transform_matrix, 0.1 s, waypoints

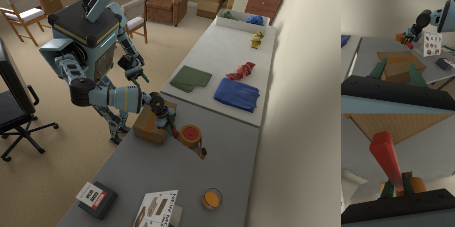R 686 -391 155, 48 -15 -86, 29 96 0, 22. L 417 -129 209, 82 -54 -20, -55 -83 2, 60. Base. Camera 781 -862 905, -15 61 -78, 96 27 3
right matrix: -0.826 0.292 0.482 0.686 0.250 0.956 -0.152 -0.391 -0.506 -0.005 -0.863 0.155; gripper: 0.022
left matrix: 0.176 -0.550 0.816 0.417 -0.093 -0.835 -0.542 -0.129 0.980 0.020 -0.198 0.209; gripper: 0.060
base: 0.000 0.000 0.000

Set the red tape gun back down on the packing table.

right matrix: -0.823 0.293 0.486 0.688 0.249 0.956 -0.154 -0.392 -0.510 -0.006 -0.860 0.156; gripper: 0.000
left matrix: 0.181 -0.550 0.816 0.417 -0.096 -0.835 -0.541 -0.129 0.979 0.020 -0.204 0.208
base: 0.021 -0.037 0.079
